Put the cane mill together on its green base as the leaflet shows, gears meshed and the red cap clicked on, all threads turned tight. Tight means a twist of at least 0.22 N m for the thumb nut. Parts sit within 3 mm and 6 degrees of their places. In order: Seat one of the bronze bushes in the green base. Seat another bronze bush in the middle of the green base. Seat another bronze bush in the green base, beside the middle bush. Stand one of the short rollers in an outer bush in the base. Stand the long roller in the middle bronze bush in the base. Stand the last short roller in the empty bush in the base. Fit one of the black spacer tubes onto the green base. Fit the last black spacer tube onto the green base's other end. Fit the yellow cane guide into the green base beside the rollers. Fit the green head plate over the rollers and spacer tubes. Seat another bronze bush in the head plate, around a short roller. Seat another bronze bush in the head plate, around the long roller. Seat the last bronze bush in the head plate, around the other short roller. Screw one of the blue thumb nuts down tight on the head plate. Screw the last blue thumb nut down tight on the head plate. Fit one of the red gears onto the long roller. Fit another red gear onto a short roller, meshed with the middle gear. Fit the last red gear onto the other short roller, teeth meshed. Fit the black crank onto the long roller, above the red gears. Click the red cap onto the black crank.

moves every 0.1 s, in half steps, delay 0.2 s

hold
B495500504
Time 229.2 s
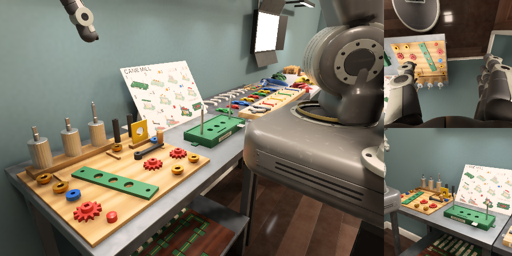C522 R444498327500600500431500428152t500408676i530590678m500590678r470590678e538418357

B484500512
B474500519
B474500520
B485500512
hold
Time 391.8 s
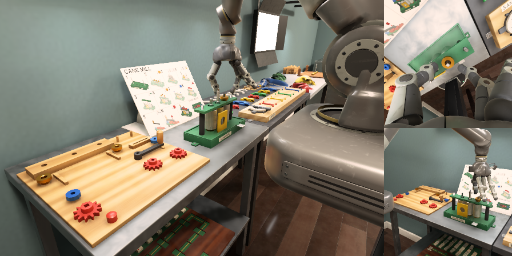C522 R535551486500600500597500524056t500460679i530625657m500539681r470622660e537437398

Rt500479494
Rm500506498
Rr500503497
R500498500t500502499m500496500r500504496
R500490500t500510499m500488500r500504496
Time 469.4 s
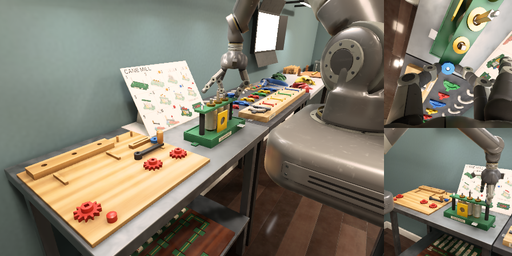C522 R544558498498600501404498529027t500474675i530616664m500524678r470615665e558440413

R502498501500604500500i500492505r500492505
R500498500501604498500i500492505r500496502
R501498498501604498500i500492505r500496502
R501498498500604500500i500492504r500496502
R502498499500604500500r500495502
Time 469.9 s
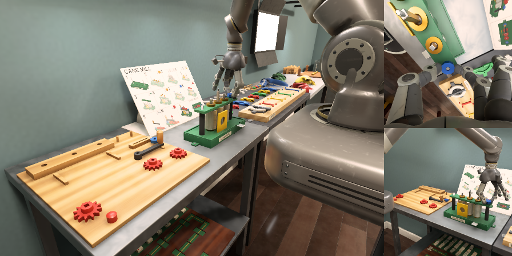C522 R544558498500600502474498596027t500474675i530604672m500524678r470604672e548441410

R501498498500604500500r500495502
R501498498501604498500i500496501r500496502e454520493
R501498498500604500500r500496502
R501496498500604500500
R501498498500604500500
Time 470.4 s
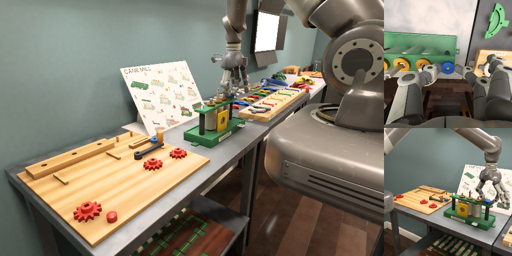C522 R544558498502600501567498574027t500474675i530595676m500524678r470598675e536445409

R501498498501604498500
R501496498501604498500
R501496498500604500500e459536499
R501498498500604500500
R501498498500604500500
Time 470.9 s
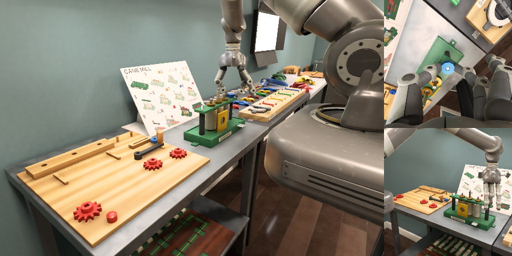C522 R544558498503600499598497482026t500473675i530594676m500523678r470595676e526453408

R500496500500604500500
R500496500500604500500
R501496498500592500500
R501496498500570500500
R500496500500544500500
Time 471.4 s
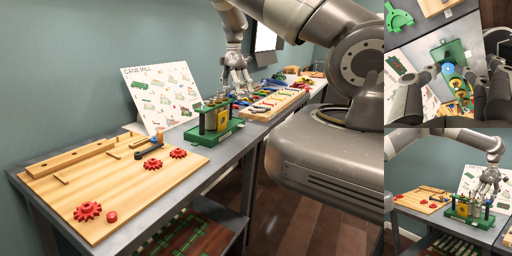C522 R544558498501600498538498408027t500473675i530594676m500523678r470595676e516464409

hold
R500496500498504499500
hold
hold
R500498500500496500500t500509497m500485495
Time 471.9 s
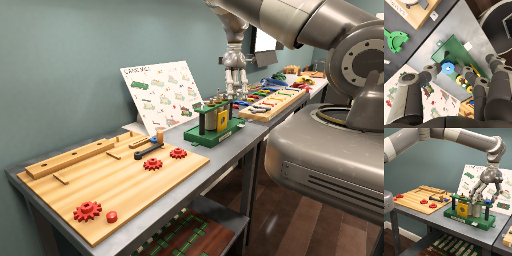C522 R544558498500600497511497401027t500474675i530594676m500524678r470595676e513468409

R500498500500492500500t500499500m500499500
R501498498500476500500t500498500m500501500
R501498498500454500500t500497500m500502500
R500498500500426500500t500497500m500503500
R500500500500406500500i500502499m500503500r500502499
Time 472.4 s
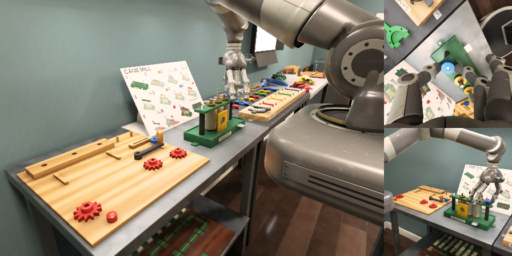C522 R544558498500600497526497403030t500472676i530594676m500525679r470595676e514467409

R500500500500398500500i500504498r500504498
R501500498500396500500i500510495m500502499r500510495
R499500498500398500500i500515492r500517490e528468497
R500500500500398500500i500520488r500518489
R500500500500398500500r500516489
